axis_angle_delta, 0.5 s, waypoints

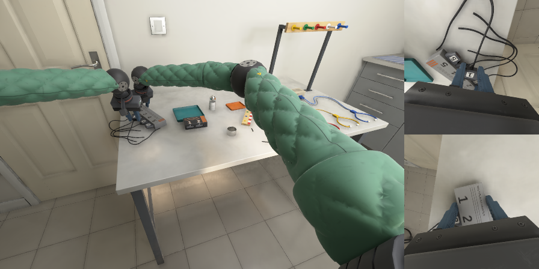R 1085 -88 36, 39 13 -91, 32 -95 0, 65. L 913 -40 71, 30 -13 -94, 40 92 0, 27. Camera 147 -36 493, 74 -33 -59, -41 -91 0

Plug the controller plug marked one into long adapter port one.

right position: 0.0 0.0 0.0; gripper: 5.5
left position: 10.9 5.6 -1.4; rotation: 0.00 0.00 -1.00 34.4; gripper: 0.0
